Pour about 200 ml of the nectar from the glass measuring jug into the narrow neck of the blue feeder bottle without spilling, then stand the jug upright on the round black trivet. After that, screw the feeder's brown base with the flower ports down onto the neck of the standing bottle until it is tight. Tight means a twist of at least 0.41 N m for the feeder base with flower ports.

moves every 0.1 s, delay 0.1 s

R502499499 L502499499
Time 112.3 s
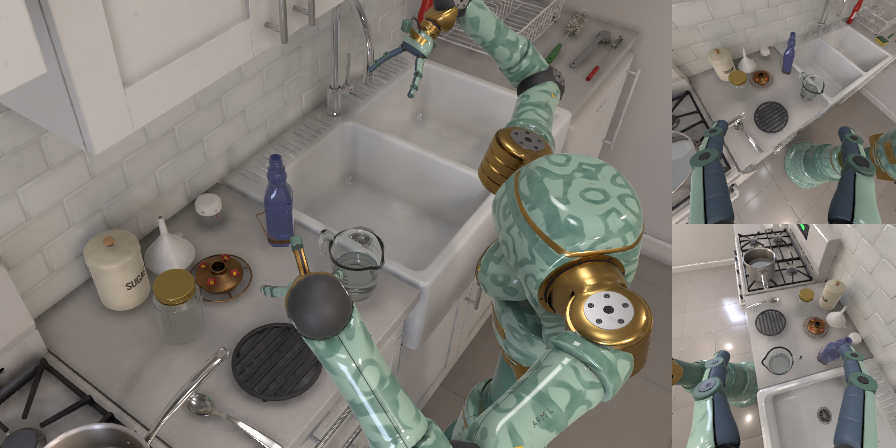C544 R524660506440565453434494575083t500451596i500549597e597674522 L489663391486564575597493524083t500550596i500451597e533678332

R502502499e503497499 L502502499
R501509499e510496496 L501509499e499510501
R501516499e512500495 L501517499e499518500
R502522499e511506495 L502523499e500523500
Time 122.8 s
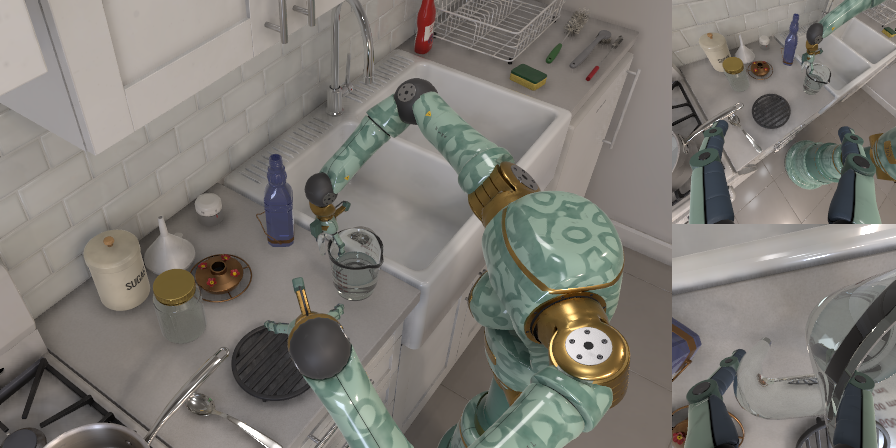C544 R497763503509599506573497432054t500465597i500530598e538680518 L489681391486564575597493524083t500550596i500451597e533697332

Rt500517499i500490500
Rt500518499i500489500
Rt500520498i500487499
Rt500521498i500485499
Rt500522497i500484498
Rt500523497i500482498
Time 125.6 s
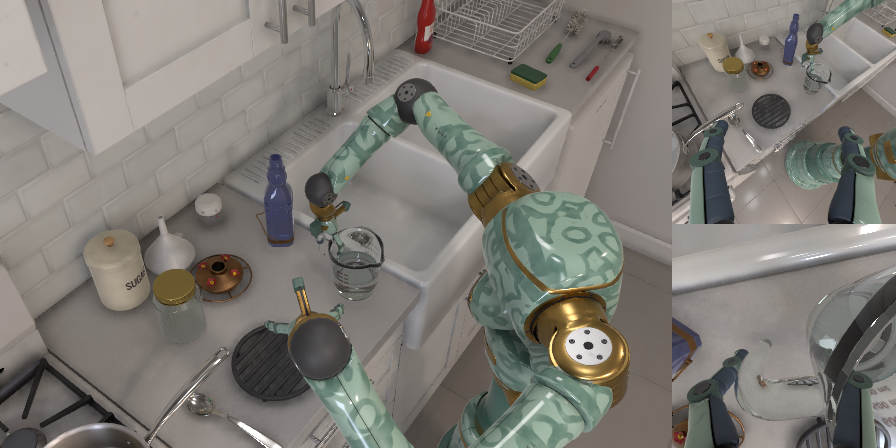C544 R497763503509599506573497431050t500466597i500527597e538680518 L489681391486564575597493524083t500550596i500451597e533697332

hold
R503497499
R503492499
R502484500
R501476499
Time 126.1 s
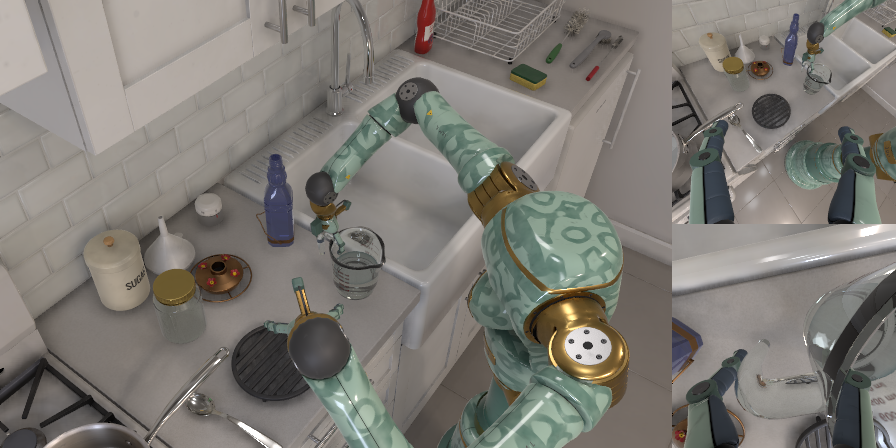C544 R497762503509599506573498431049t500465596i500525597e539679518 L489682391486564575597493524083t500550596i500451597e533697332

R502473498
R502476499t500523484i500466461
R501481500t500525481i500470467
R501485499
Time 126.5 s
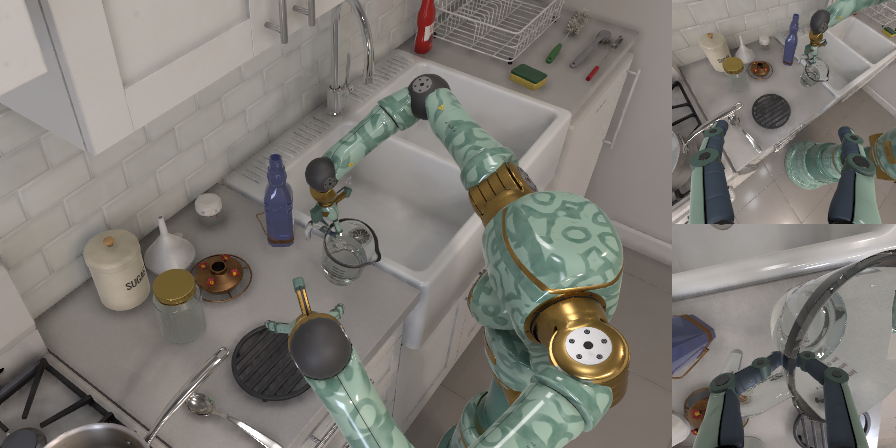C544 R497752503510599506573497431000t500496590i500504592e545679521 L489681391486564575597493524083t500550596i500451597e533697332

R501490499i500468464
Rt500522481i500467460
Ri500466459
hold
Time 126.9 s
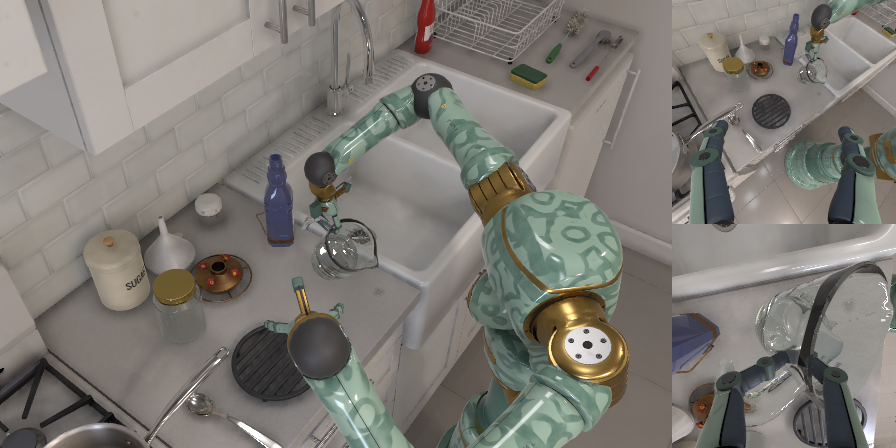C544 R497750503510599506573497432000t500498591i500506595e546679521 L489681391486564575597493524083t500550596i500451597e533697332

hold
hold
hold
hold
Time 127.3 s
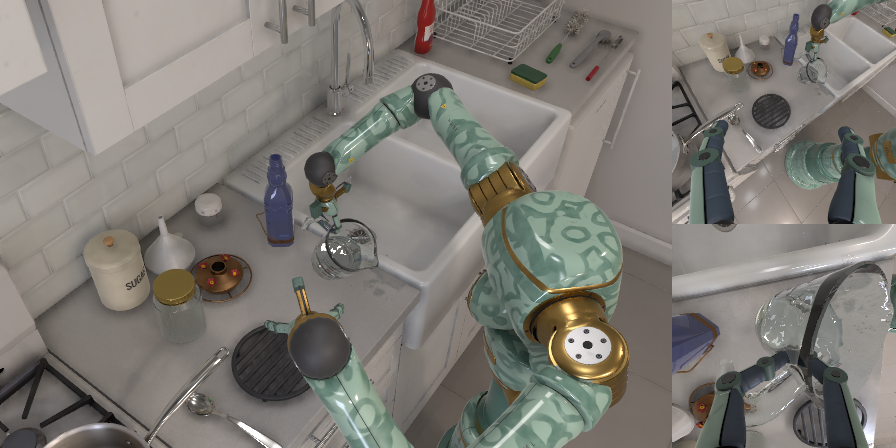C544 R497750503510599506573497432000t500498591i500506595e546679521 L489681391486564575597493524083t500550596i500451597e533697332

hold
hold
hold
hold
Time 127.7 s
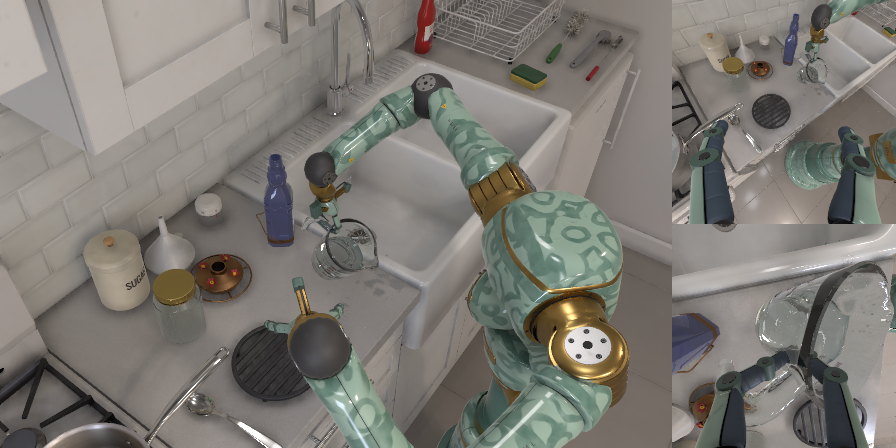C544 R497750503510599506573497432000t500498591i500506595e546679521 L489681391486564575597493524083t500550596i500451597e533697332

hold
hold
hold
hold
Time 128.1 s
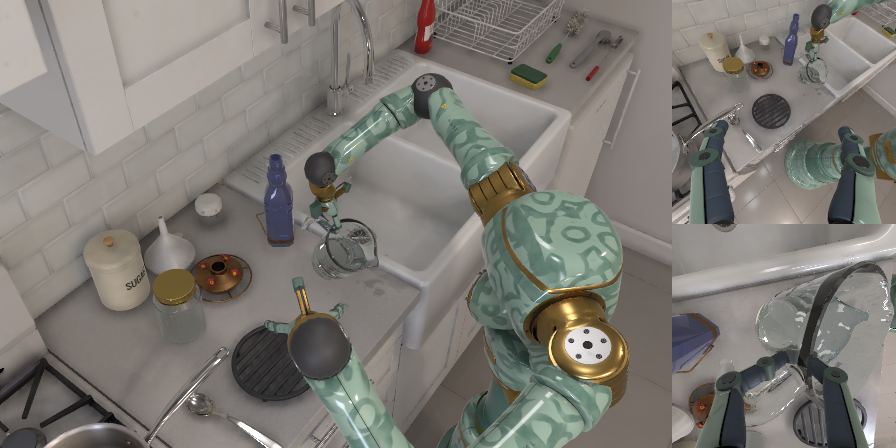C544 R497750503510599506573497432000t500498591i500506595e546679521 L489681391486564575597493524083t500550596i500451597e533697332

hold
hold
hold
hold
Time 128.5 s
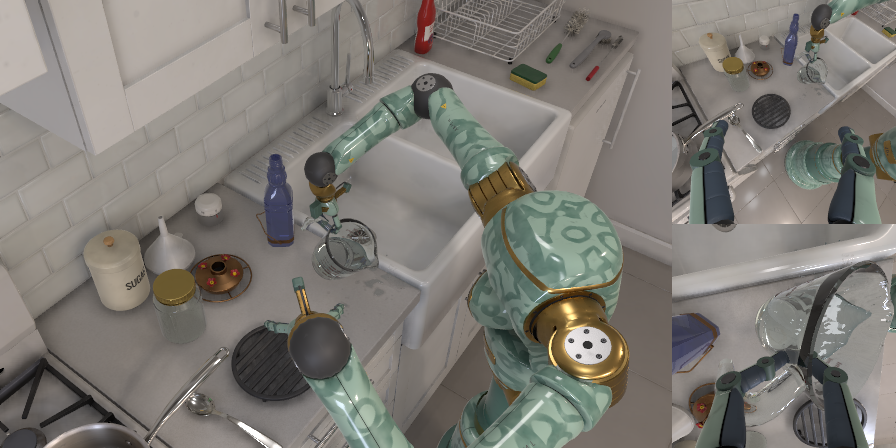C544 R497750503510599506573497432000t500498591i500506595e546679521 L489681391486564575597493524083t500550596i500451597e533697332

hold
hold
hold
hold
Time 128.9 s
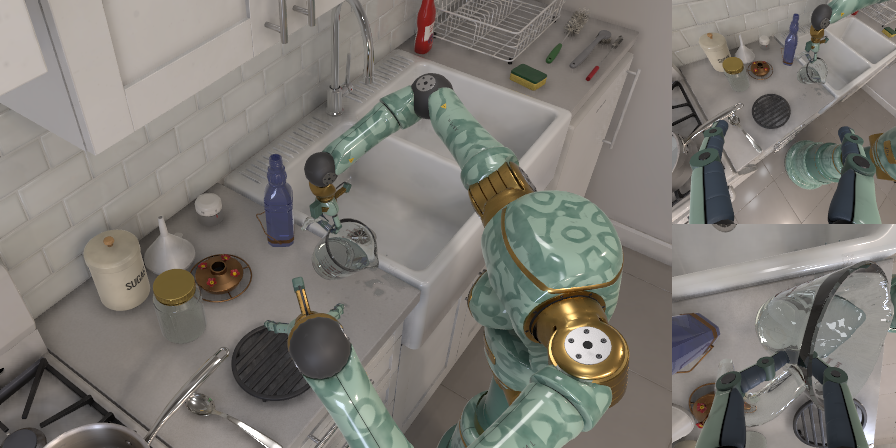C544 R497750503510599506573497432000t500498591i500506595e546679521 L489681391486564575597493524083t500550596i500451597e533697332

hold
hold
hold
hold
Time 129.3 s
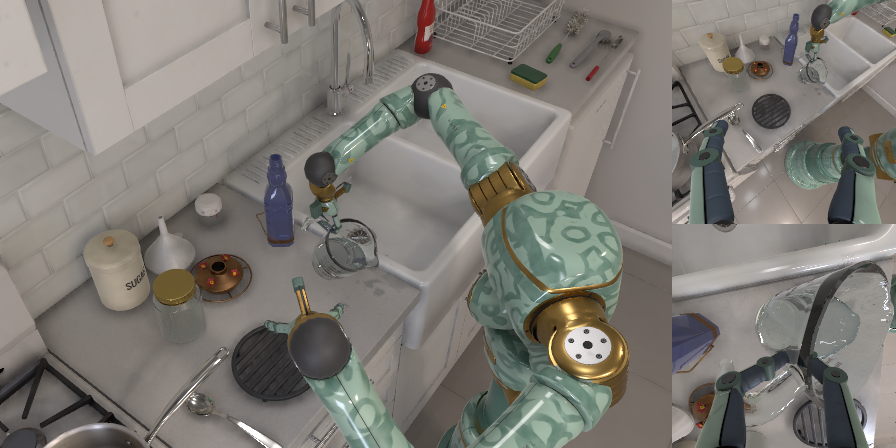C544 R497750503510599506573497432000t500498591i500506595e546679521 L489681391486564575597493524083t500550596i500451597e533697332

hold
hold
hold
hold
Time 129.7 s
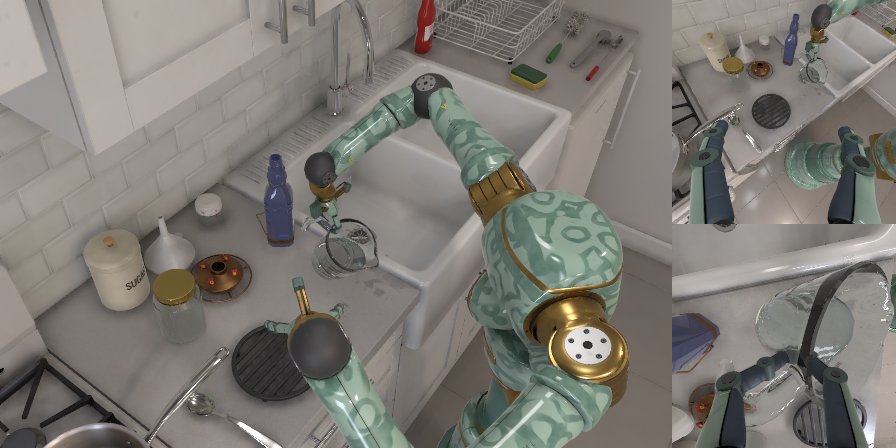C544 R497750503510599506573497432000t500498591i500506595e546679521 L489681391486564575597493524083t500550596i500451597e533697332

hold
hold
hold
hold
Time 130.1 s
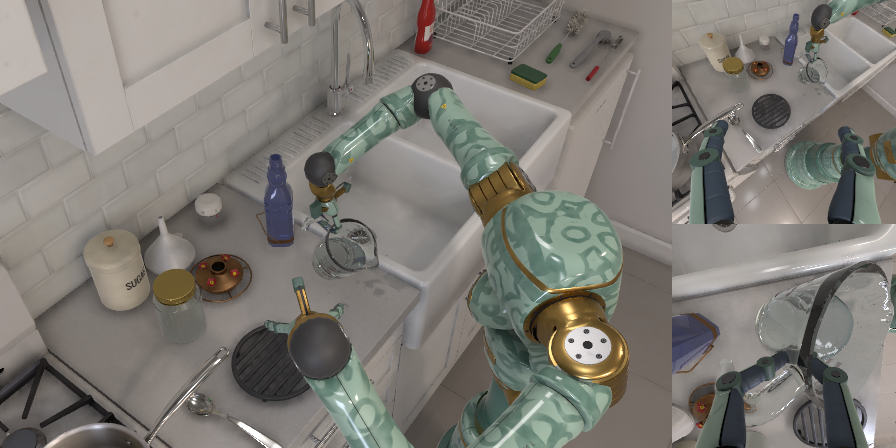C544 R497750503510599506573497432000t500498591i500506595e546679521 L489681391486564575597493524083t500550596i500451597e533697332

hold
hold
hold
hold
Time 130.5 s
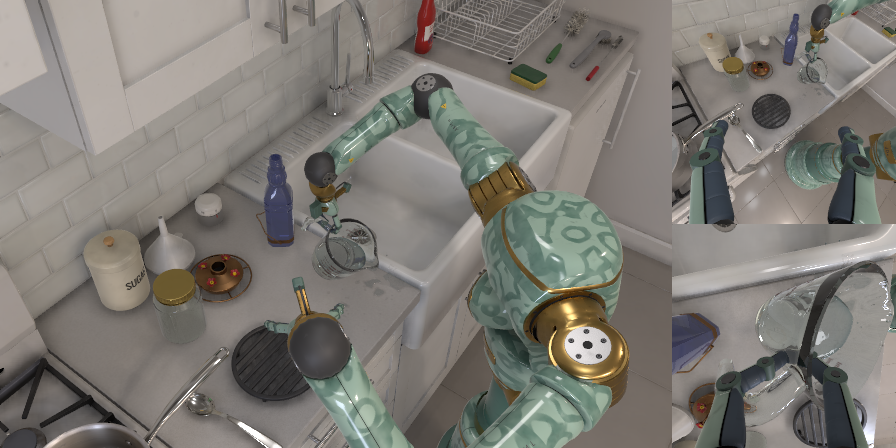C544 R497750503510599506573497432000t500498591i500506595e546679521 L489681391486564575597493524083t500550596i500451597e533697332

hold
hold
hold
hold
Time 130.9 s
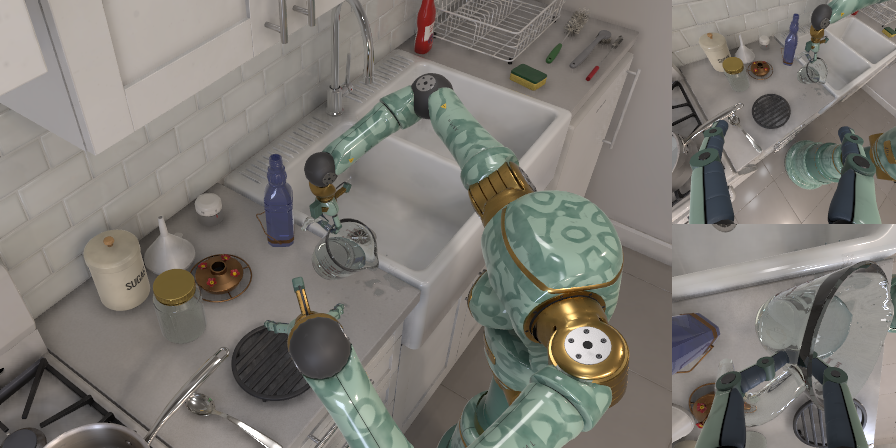C544 R497750503510599506573497432000t500498591i500506595e546679521 L489681391486564575597493524083t500550596i500451597e533697332

hold
hold
hold
R501497499499499500500
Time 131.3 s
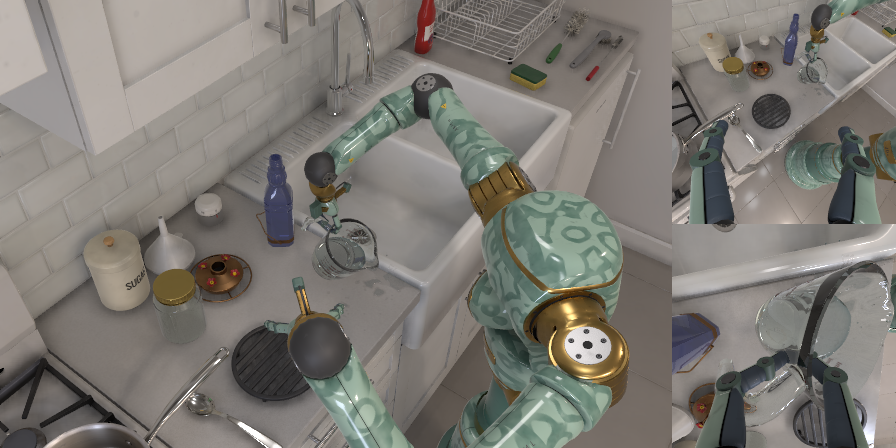C544 R497750503510599506573497432000t500498591i500506595e546679521 L489681391486564575597493524083t500550596i500451597e533697332

R499497500499497499500
R498497500499495499500
R498497500499493499500
R497498500499492499500
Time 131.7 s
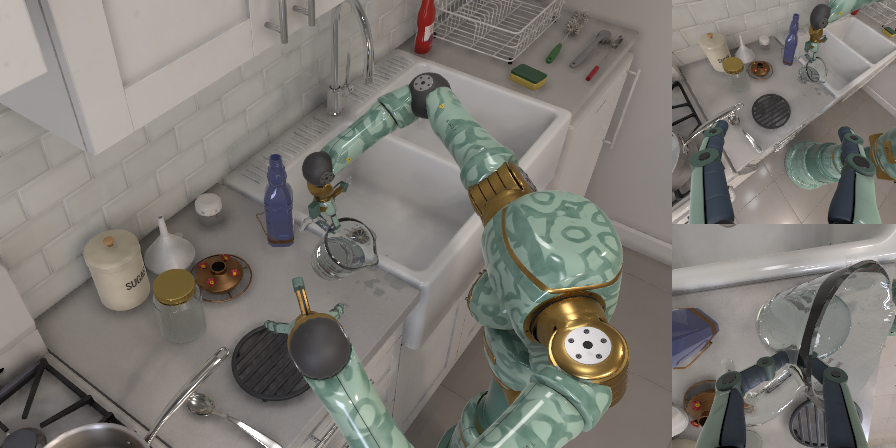C544 R496750504510599505577496436000t500498591i500506595e545678521 L489681391486564575597493524083t500550596i500451597e533697332

R496498500499492498500
R495496500498491498500
R494497499498490498500
R493498499499489498500
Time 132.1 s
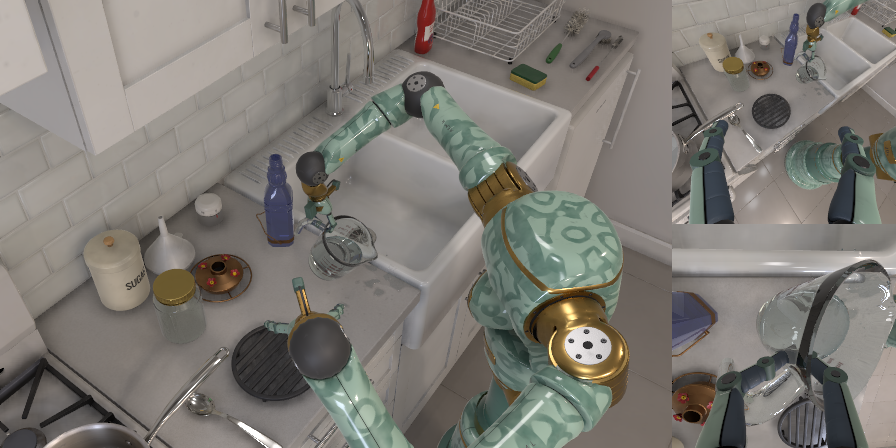C544 R493751504512599504584492447000t500498591i500506595e542677519 L489681391486564575597493524083t500550596i500451597e533697332

R494500498499488497500
R493500497499488497500
R493501496499488497500
R493502496499487497500
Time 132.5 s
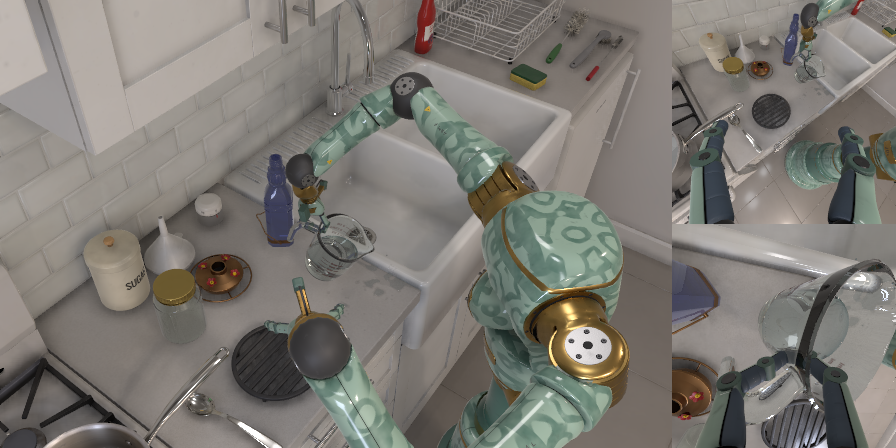C544 R489751503515599506592488463000t500498591i500506595e536675516 L489681391486564575597493524083t500550596i500451597e533697332

R493503495499488497500
R494503494499488497500e483499487
R494503494499488497500e483499486
R495504494499489498500e483498485
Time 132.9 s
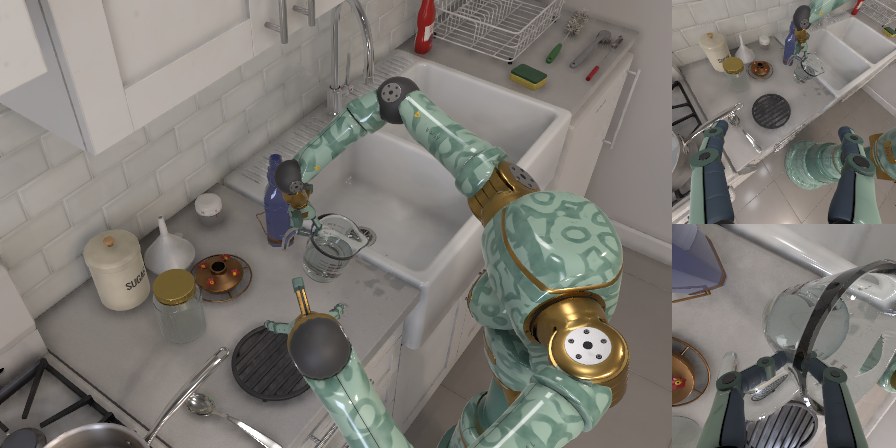C544 R485753501519598507597482484000t500498591i500505594e528674510 L489682391486564575597493524083t500550596i500451597e533697332

R495504493500489498500e484499485
R496504493500490497500e485502486
R497504494500491498500
R498503495500492498500
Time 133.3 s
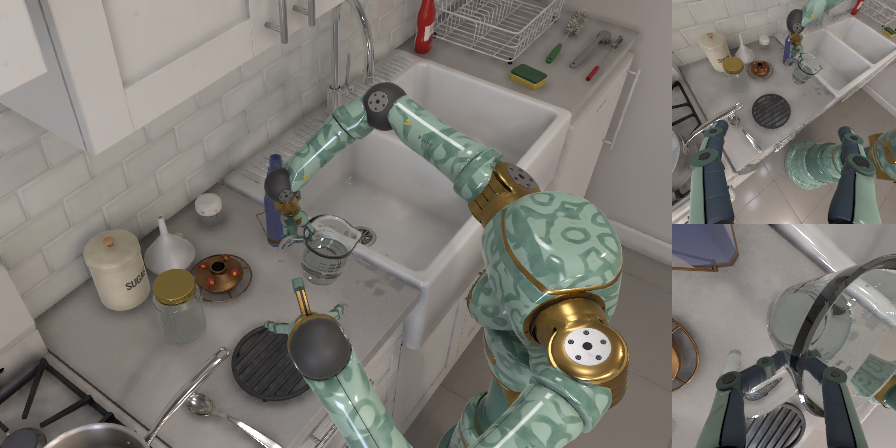C544 R482755499521597510598479497000t500498591i500505594e523674505 L489681391486564575597493524083t500550596i500451597e533697332

R499503495500494498500
R499503495500495498500
R499502497500496499500
R500501498e493502493
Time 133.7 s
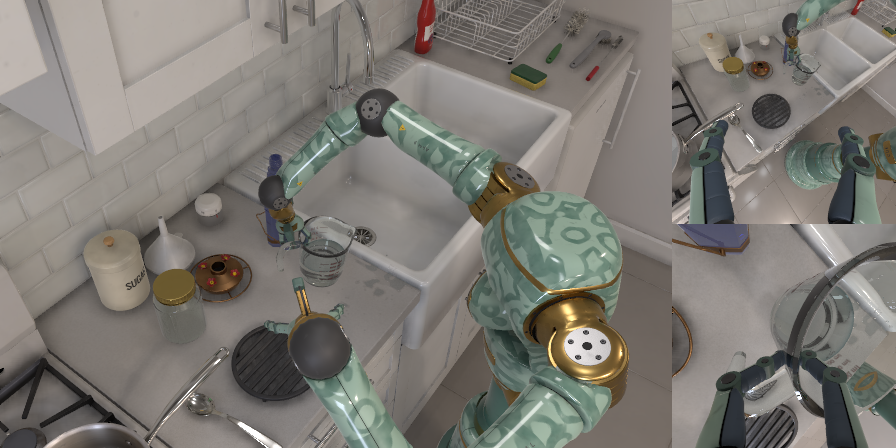C544 R481756497523597512597476507000t500497591i500505594e520675502 L489681391486564575597493524083t500550596i500451597e533697332

R501501499500500500500e493500492
Rt500523479i500468461e495500494
R502499500500500500500
hold
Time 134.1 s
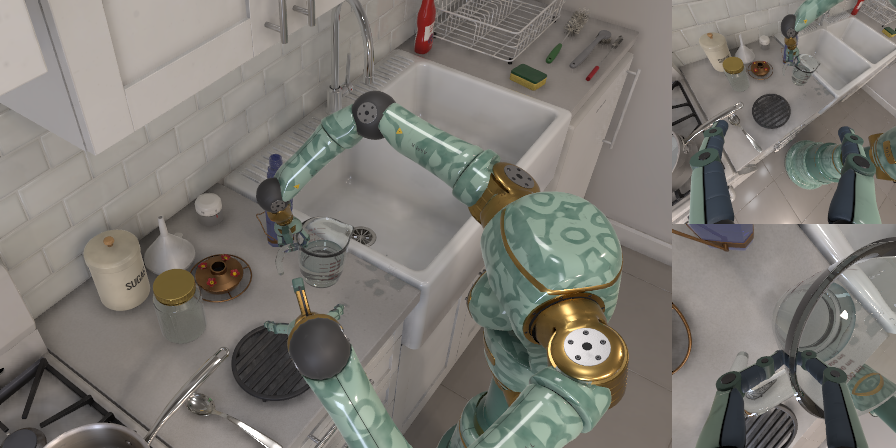C544 R480757496524596512597475508000t500497592i500505594e518675500 L489682391486564575597493524083t500550596i500451597e533697332

hold
R501497499500500500500
hold
hold
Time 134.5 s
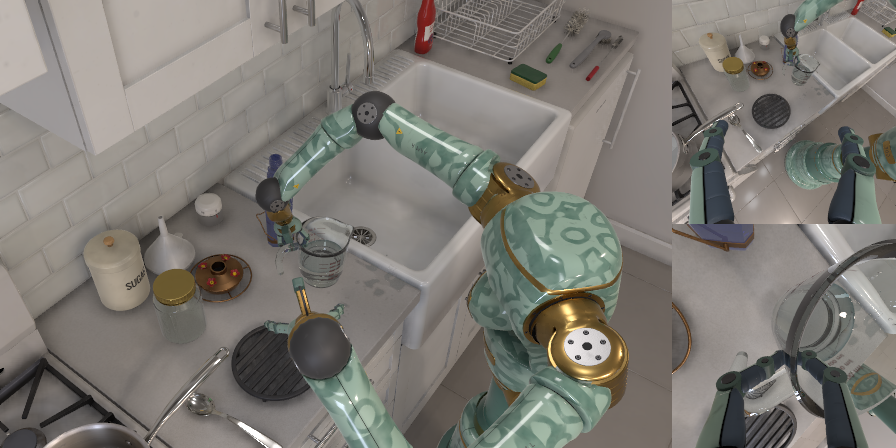C544 R480757496524596512596475509000t500497591i500505594e518675500 L489681391486564575597493524083t500550596i500451597e533697332

hold
R502500500t500520483i500469469
Rt500510494i500483490
Rt500499500i500500501
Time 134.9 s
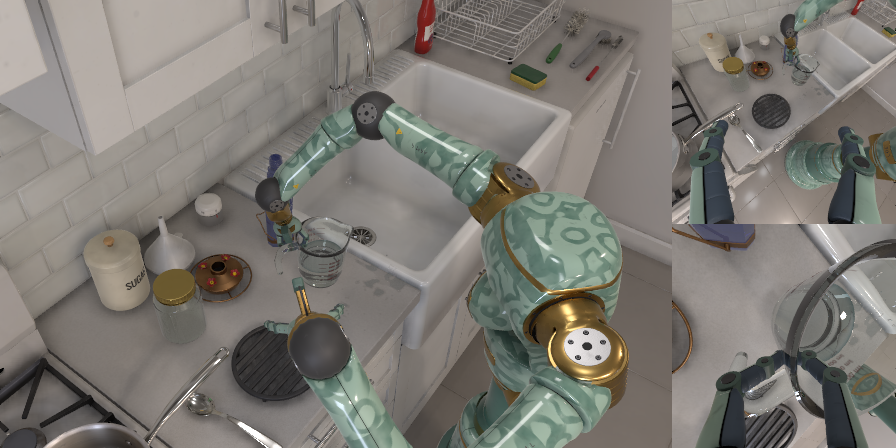C544 R480757496524596512596475509000t500496592i500505594e518675500 L489681391486564575597493524083t500550596i500451597e533697332

Rt500498500i500503500
Rt500497500i500505500
Rt500492501i500510501
Rt500490502i500510502
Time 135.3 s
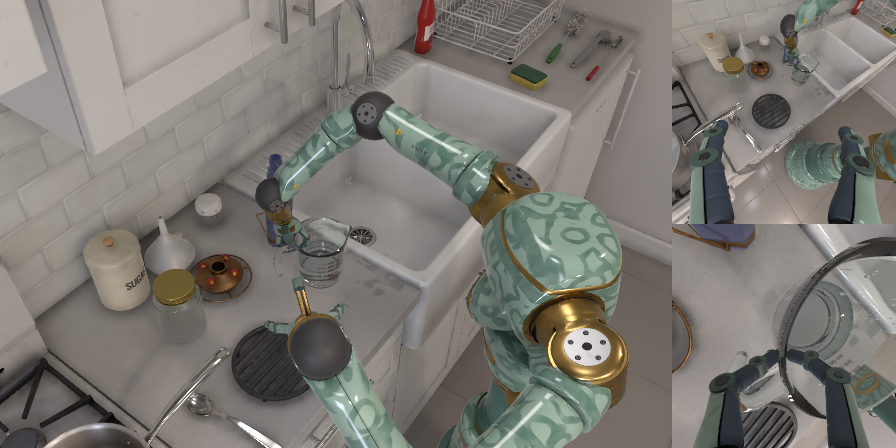C544 R480757496524596512597475509007t500490594i500508594e518675500 L489681391486564575597493524083t500550596i500451597e533697332

Rt500489503i500508502
Rt500495502i500505501
Rt500499501
hold
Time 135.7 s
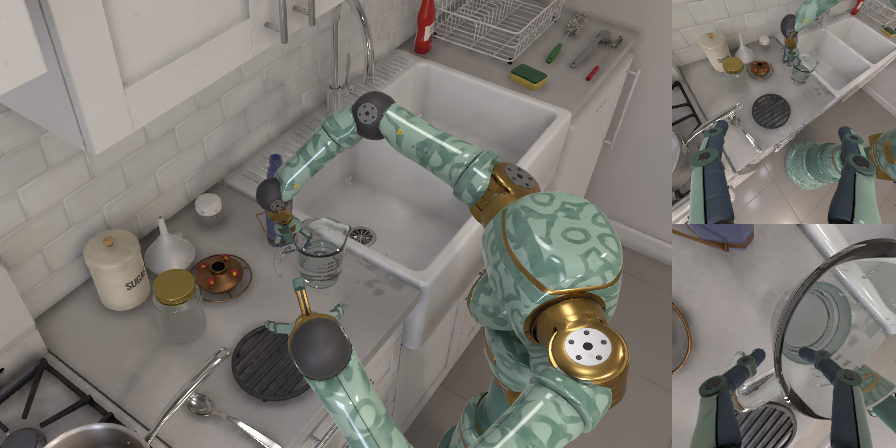C544 R480757496524596512597475508026t500480596i500517596e518675500 L489681391486564575597493524083t500550596i500451597e533697332

R502499499t500501500
hold
Rt500496500i500504500
R502498501t500484500i500516500
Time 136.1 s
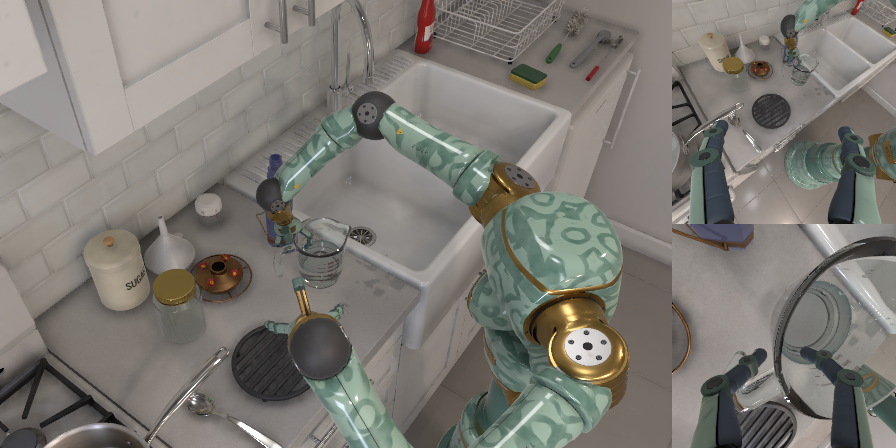C544 R480757496524596512597475508027t500480596i500519596e518675500 L489681391486564575597493524083t500550596i500451597e533697332

R502497503t500477500i500524500
R502490504i500520500
R502481504
R503473501500499501500
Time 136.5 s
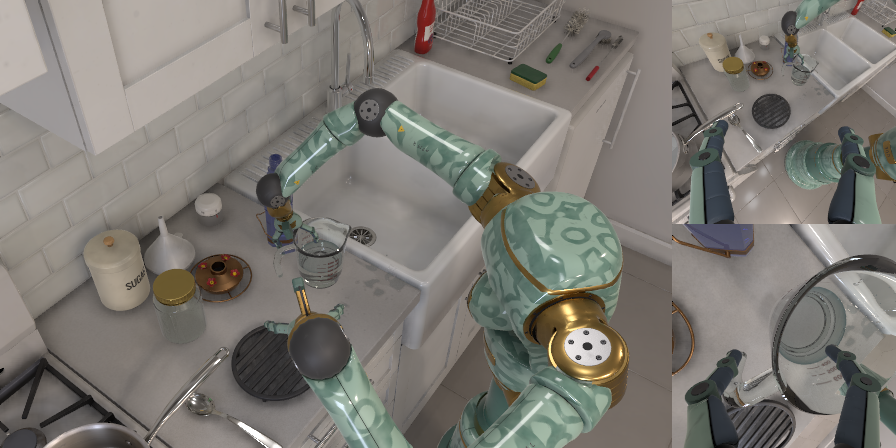C544 R480754498524596512597475508070t500459597i500540597e519674501 L489681391486564575597493524083t500550596i500451597e533697332

R503469498499497503500
R506472493497494505500
R508477489495490507500
R508480487494488508500
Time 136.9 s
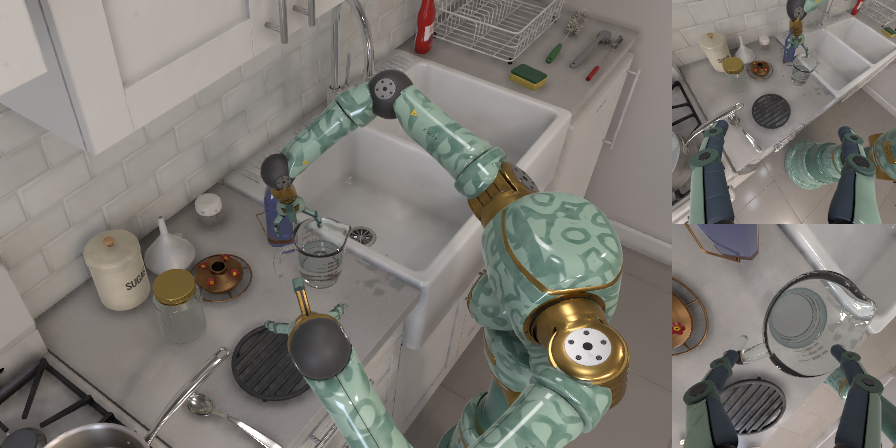C544 R481742496517598510597481516074t500457596i500542597e525667504 L489681391486564575597493524083t500550596i500451597e533697332

R509482487494489508500
R508484488495490508500
R507487490496491507500
R506490492496493505500
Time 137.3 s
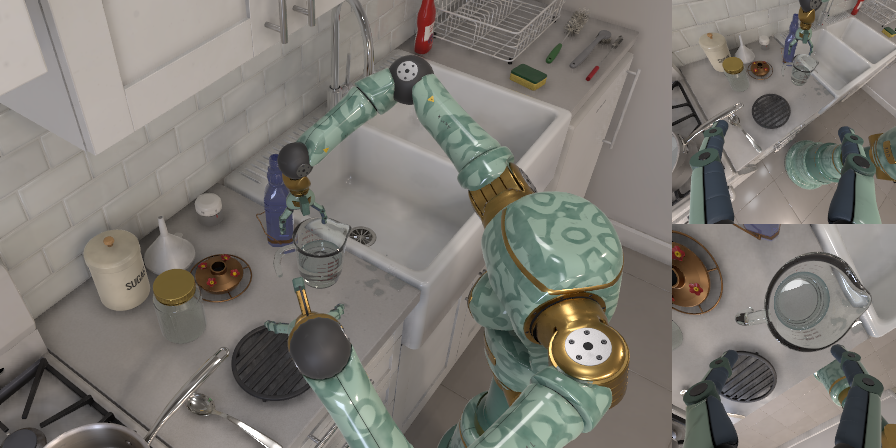C544 R484735490503600503594496535074t500457596i500542597e536663511 L489681391486564575597493524083t500550596i500451597e533697332

R504492494497495503500
R503495497499497502500
hold
hold
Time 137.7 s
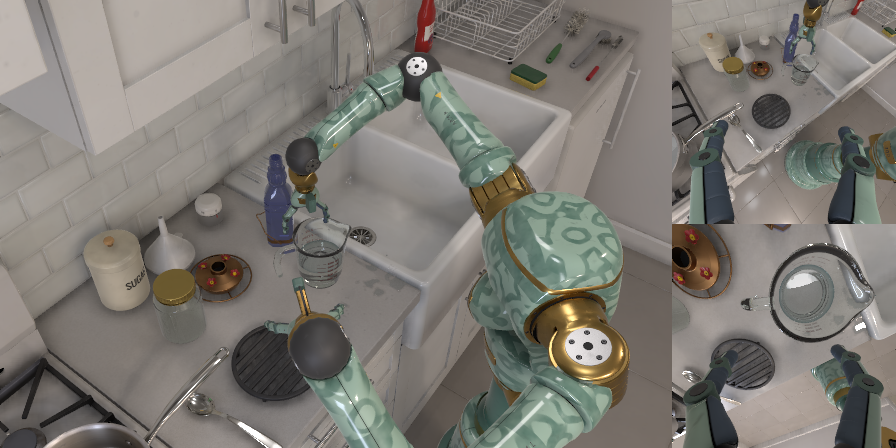C544 R485733489499600500592500539074t500457596i500542597e538663513 L489681391486564575597493524083t500550596i500451597e533697332

hold
R502498501
R502497504500502500500
R502496510501503501500
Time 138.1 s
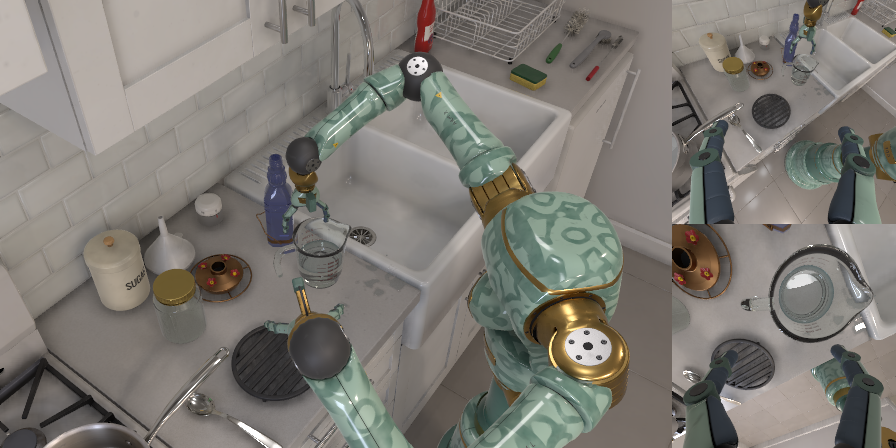C544 R485732490500600500592500538074t500457596i500542597e539663513 L489681391486564575597493524083t500550596i500451597e533697332

R503495516501504502500
R504493521501506502500
R506494526501507502500
R508495528500508502500
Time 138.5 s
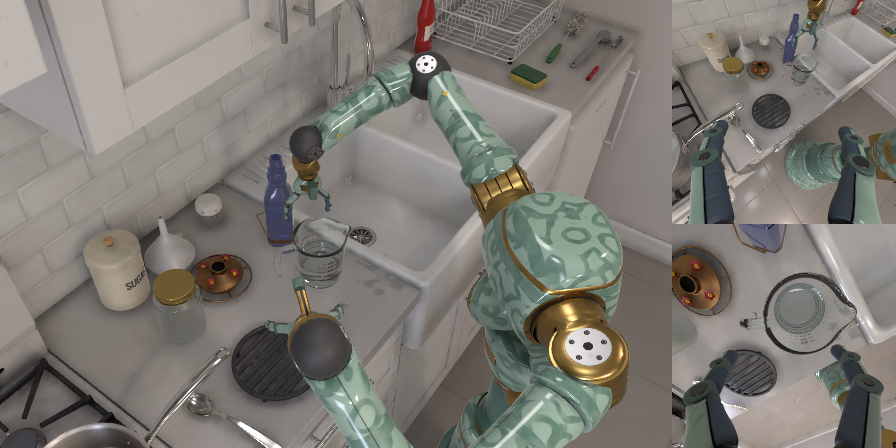C544 R486731497497600502595502532074t500457596i500542597e542664516 L489681391486564575597493524083t500550596i500451597e533697332

R509497528500508502500
R511500527499508501500
R511504524498508501500
R511508519497507500500e514521509
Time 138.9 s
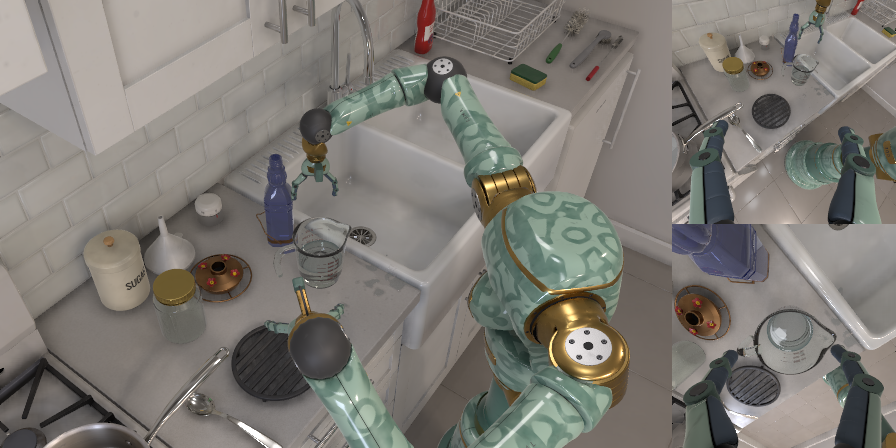C544 R489730510495600500598505520074t500457596i500542597e551670521 L489681391486564575597493524083t500550596i500451597e533697332

R510512513497506499500e510527508
R507515506496504499500e506531506
R503516499496501499500e500532504
R498515492496499498500
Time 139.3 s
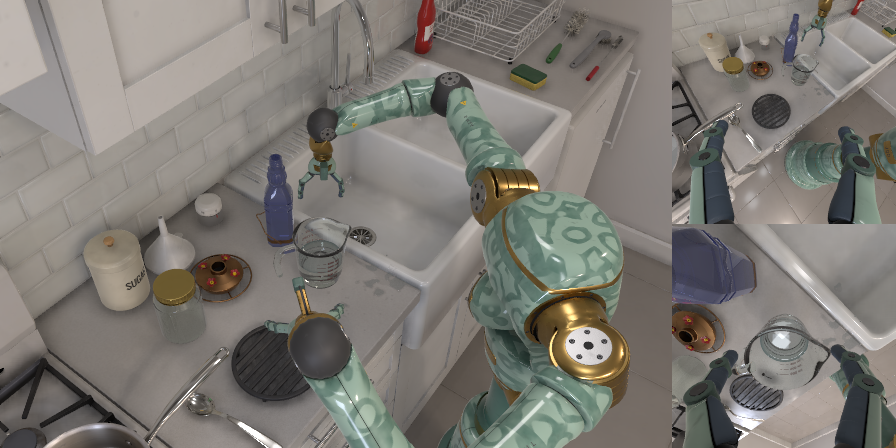C544 R492737514496600494599504512074t500457596i500542597e556683525 L489681391486564575597493524083t500550596i500451597e533697332

R493514486496497498500
R490512482497495498500e484527495
R487508478499493499500e480521492
R484502476501492500500e477517490
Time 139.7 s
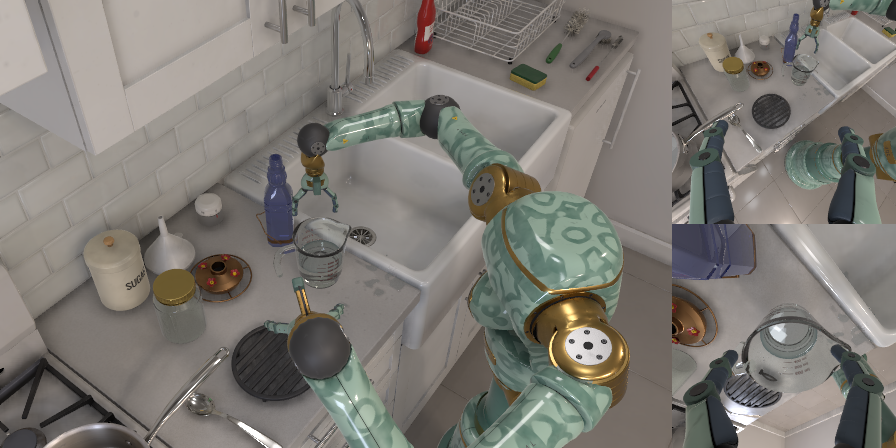C544 R487743507500599490598502519074t500457596i500542597e549694523 L489681391486564575597493524083t500550596i500451597e533697332

R484499476502492500500e476512489
R483496477502492500500e476509488
R484493479503492500500e477504488
R486491482504493501500e479500489
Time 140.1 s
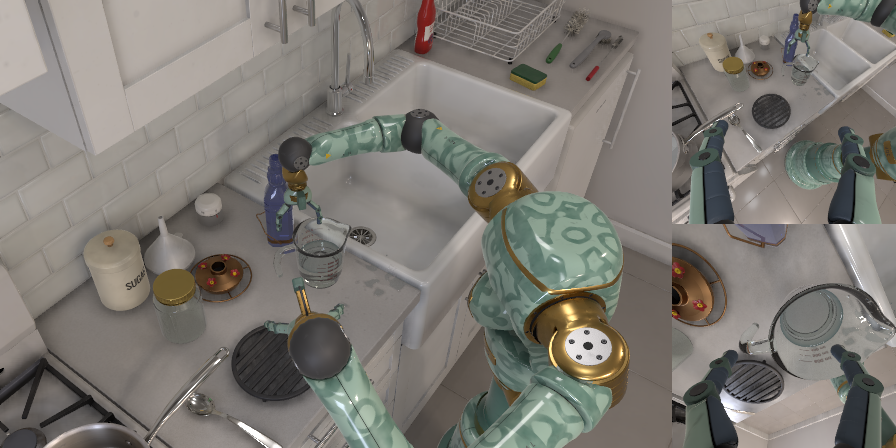C544 R479742497501600493595501531074t500457596i500542597e540698518 L489681391486564575597493524083t500550596i500451597e533697332

R488491485504494501500e483499490
R491491488504495501500e485499491
R494493491503497501500e489498493
R497495494502498501500
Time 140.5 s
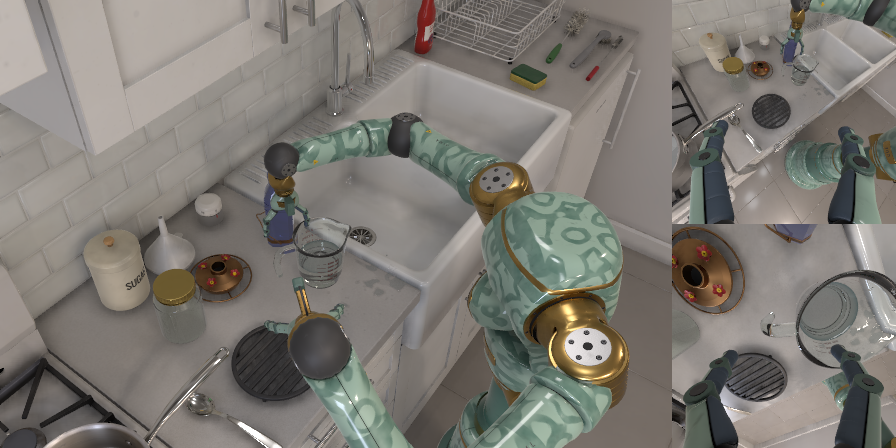C544 R475739492501600499592500538074t500457596i500542597e535697515 L489681391486564575597493524083t500550596i500451597e533697332

R499497497
hold
hold
R502504499t500504500i500496500
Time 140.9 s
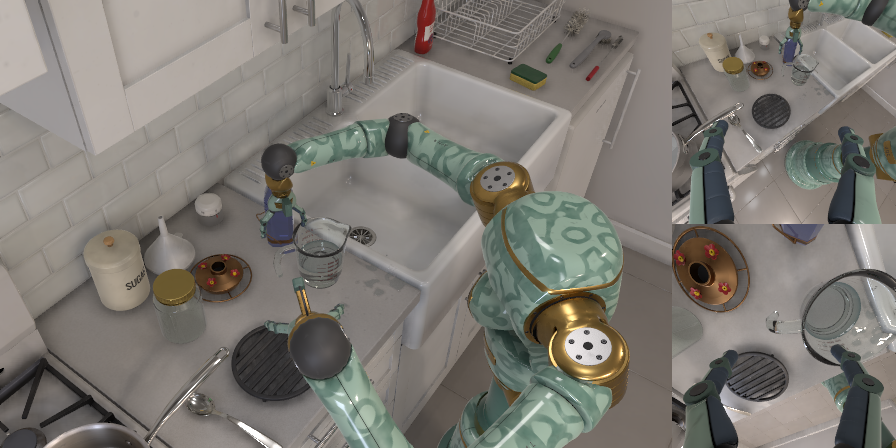C544 R474738491500600500592500539074t500457596i500542597e533697514 L489681391486564575597493524083t500550596i500451597e533697332

R503511500t500511501i500485501
R503517500t500503500i500497500
R502521500t500512501i500482500
R502522500t500497499i500504499
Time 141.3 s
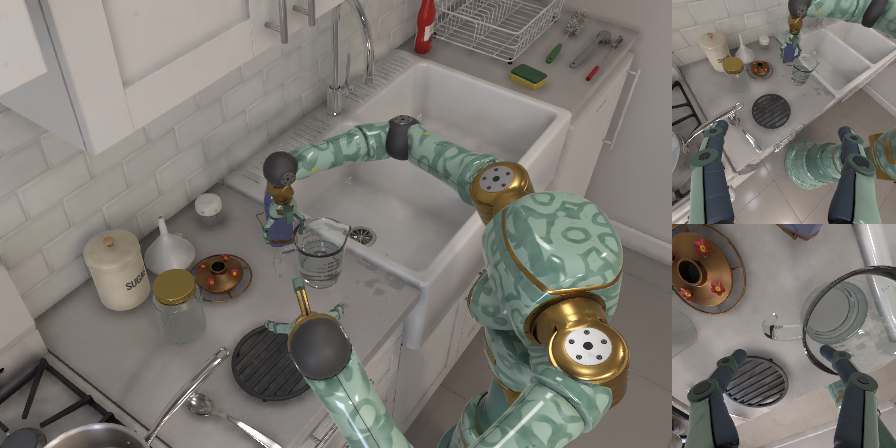C544 R474745492500600500592500539056t500465597i500532598e534699514 L489681391486564575597493524083t500550596i500451597e533697332

R502520500i500506499
R502518499
R501517499
R501517500t500499500
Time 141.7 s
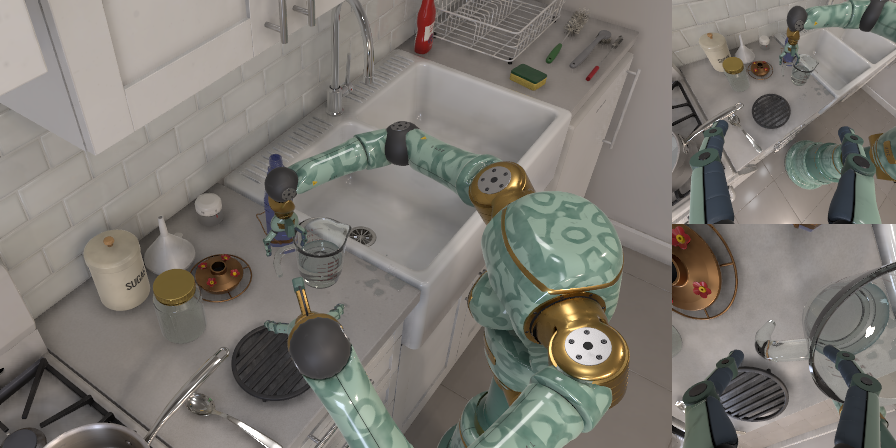C544 R474753492500600500592500539064t500462596i500537597e534701514 L489681391486564575597493524083t500550596i500451597e533697332

R502516500
R502514499
R501512499
R501509499
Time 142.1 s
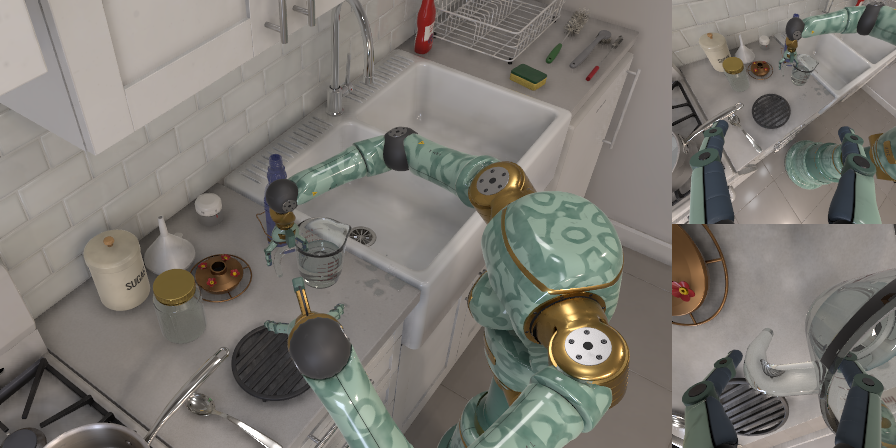C544 R474761492500600500592500539066t500461596i500538597e533704512 L489681391486564575597493524083t500550596i500451597e533697332

R502506499
hold
hold
hold
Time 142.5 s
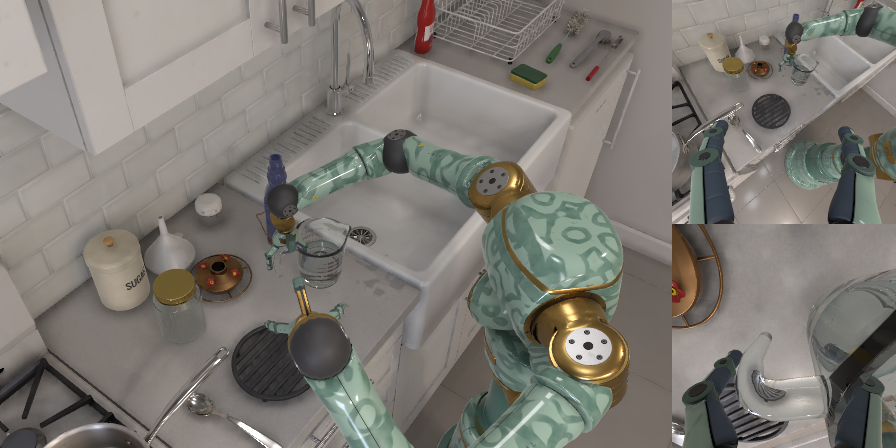C544 R474763492500600500592500539067t500461596i500539596e533705512 L489681391486564575597493524083t500550596i500451597e533697332

Rt500506500i500499500
hold
hold
Rt500501501i500494501
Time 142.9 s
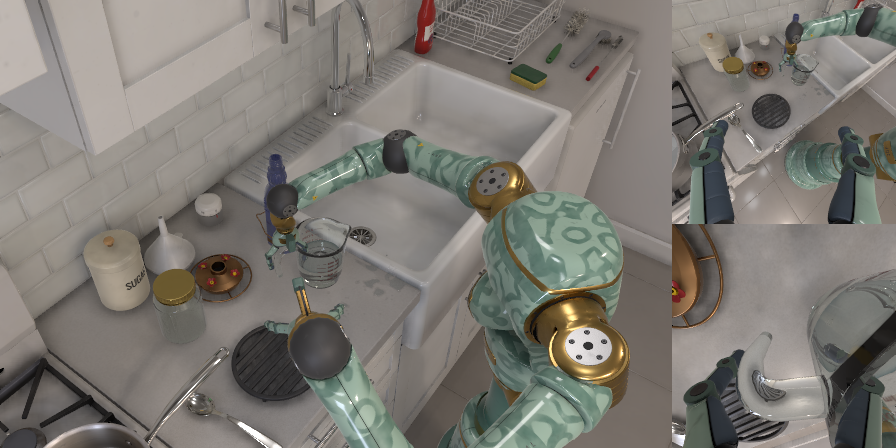C544 R474763492500600500592500539063t500465596i500538596e533705512 L489681391486564575597493524083t500550596i500451597e533697332

Rt500505501i500487501
R501500500t500508501i500484501
Rt500509500i500489500
Rt500512499
